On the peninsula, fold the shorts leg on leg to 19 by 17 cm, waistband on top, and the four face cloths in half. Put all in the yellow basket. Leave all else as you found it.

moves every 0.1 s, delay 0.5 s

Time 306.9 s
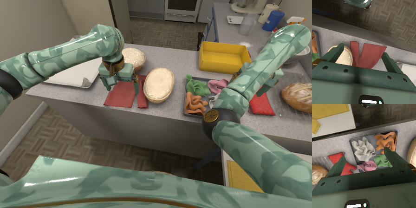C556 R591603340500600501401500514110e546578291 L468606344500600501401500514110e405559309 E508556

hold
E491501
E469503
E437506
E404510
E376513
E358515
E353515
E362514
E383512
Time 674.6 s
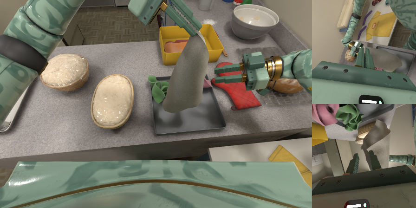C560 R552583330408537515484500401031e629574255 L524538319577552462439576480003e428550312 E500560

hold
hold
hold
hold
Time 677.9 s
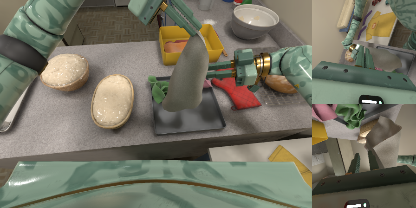C560 R545583335409537518481500402024e626577260 L524538319577552462439576480003e428550312 E500560

hold
hold
hold
hold
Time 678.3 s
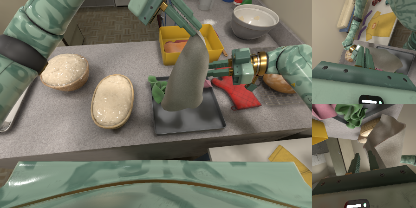C560 R544583335409537519480500402024e625578261 L524538319577552462439576480003e428550312 E500560

hold
hold
hold
hold
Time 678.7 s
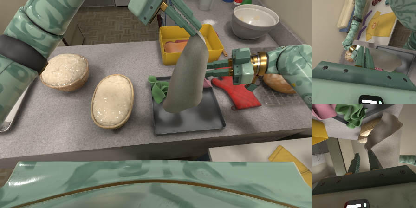C560 R544583335409537519480500402024e625578261 L524538319577552462439576480003e428550312 E500560

hold
hold
hold
hold
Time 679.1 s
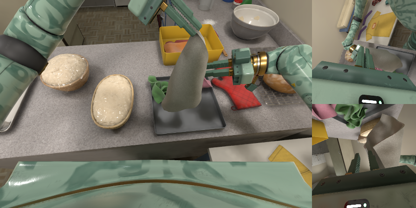C560 R544583335409537519480500402024e625578261 L524538319577552462439576480003e428550312 E500560

hold
hold
hold
hold
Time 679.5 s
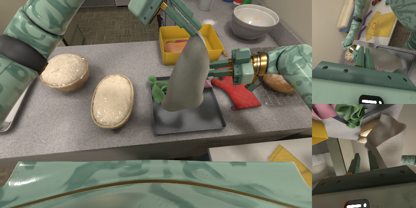C560 R544583335409537519480500402024e625578261 L524538319577552462439576480003e428550312 E500560

hold
hold
hold
hold
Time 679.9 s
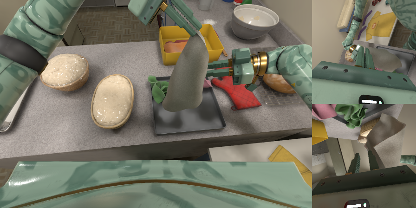C560 R544583335409537519480500402024e625578261 L524538319577552462439576480003e428550312 E500560

hold
hold
hold
hold
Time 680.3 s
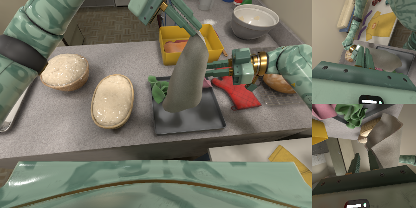C560 R544583335409537519480500402024e625578261 L524538319577552462439576480003e428550312 E500560

hold
hold
hold
hold
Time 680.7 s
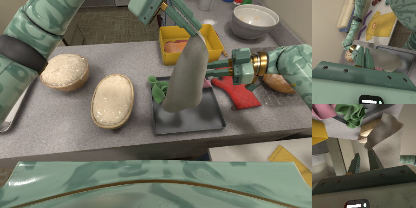C560 R544583335409537519480500402024e625578261 L524538319577552462439576480003e428550312 E500560

hold
hold
hold
hold
